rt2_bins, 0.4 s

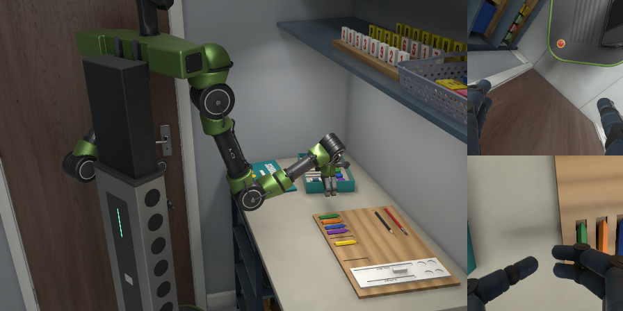R 509 -378 927, 2 -5 -100, -64 -77 2, 15, tips 0 -16 129, 12 16 131, -12 16 131. L 128 221 768, 21 0 -98, -98 0 -21, 126, tips 0 75 145, 12 -74 147, -12 -74 147. Base. Camera -927 -1320 1857, 64 65 -41, 70 -72 -4

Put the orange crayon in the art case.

0 86 86 120 119 135 129 225 128 128 128 128 128 128 128 128 128 128 128 128 128 128 128 0 128 128 128 128 128 128 128 128 128 128 128 128
